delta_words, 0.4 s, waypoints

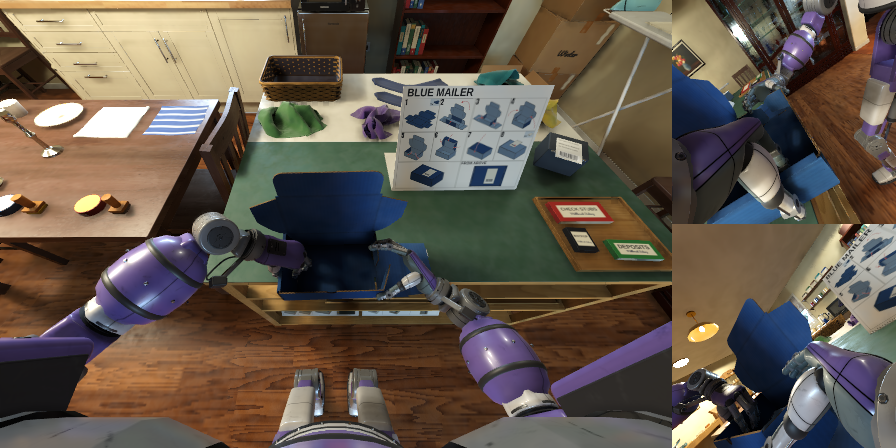R 97 505 202, -100 8 -4, -6 -31 95, 96, tips 16 -18 120, 21 94 126, 6 97 125, -6 96 120. L -102 540 202, 6 100 1, -100 6 -7, 33, tips 15 -2 126, 20 -44 123, 4 -55 125, -13 -48 121. Base. Head 0 57. Camera 578, 0 84 54, 100 0 0

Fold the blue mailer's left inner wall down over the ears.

R down 8 tipnear 3 close 1t500502501i500500500m499499500r493493501 L left 6 down 13 tipaway 0 close 7t500494500i500502499m500502499r500501500 B500500500
